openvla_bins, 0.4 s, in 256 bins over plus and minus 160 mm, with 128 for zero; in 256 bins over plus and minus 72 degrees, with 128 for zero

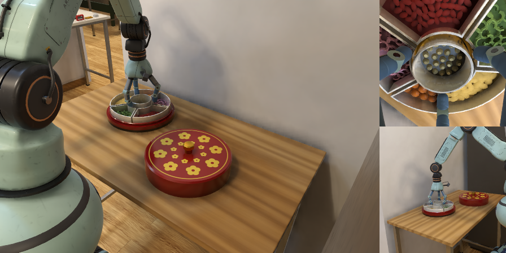R -180 -106 1051, -2 84 54, -99 -8 8, 86, tips 0 -51 147, 44 25 147, -44 26 147. Base. Camera 556, 3 -84 -54

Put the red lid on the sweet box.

129 108 114 128 128 128 173 128 129 128 127 128 128 129 127 128 128 128 128
